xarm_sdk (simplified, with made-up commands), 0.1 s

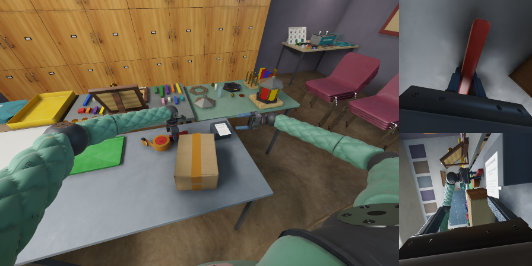R 753 -479 168, 28 95 -10, 9 -13 -99, 100. L 895 -92 19, 0 1 -100, -100 -10 0, 22. Base. Camera 144 -33 750, 69 -22 -69, -31 -95 0
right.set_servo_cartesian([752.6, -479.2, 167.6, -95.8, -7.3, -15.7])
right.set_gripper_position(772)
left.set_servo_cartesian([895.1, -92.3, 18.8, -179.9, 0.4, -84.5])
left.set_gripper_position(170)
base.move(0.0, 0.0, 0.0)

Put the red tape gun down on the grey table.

right.set_servo_cartesian([757.5, -490.2, 151.5, -97.2, -3.3, -8.6])
left.set_servo_cartesian([894.6, -91.8, 19.0, -180.2, 0.0, -84.5])
left.set_gripper_position(1)
base.move(0.1, 0.1, 0.0)
